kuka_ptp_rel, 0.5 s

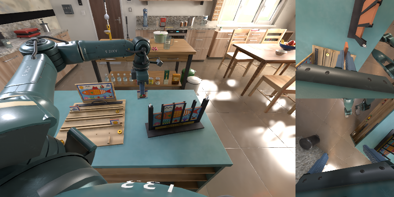R joints 135 60 -99 120 -55 104 -117, 320 -240 418, 0 0 -100, 0 100 0, 110. L joints 103 61 -102 98 -84 89 -11, 465 331 241, 0 0 -100, -73 -68 0, 7. Torso joints 496. Base. Head 34 40. Camera 100 48 583, 63 43 -64, 56 -83 0

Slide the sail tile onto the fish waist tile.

R: PTP_REL {A1 -0.04, A2 0.01, A3 -0.02, A4 0.10, A5 -0.05, A6 -0.08, A7 0.05}
L: PTP_REL {A1 -0.80, A2 -23.94, A3 1.42, A4 -16.76, A5 4.04, A6 -0.10, A7 7.95}
L: GRIP(0.0)
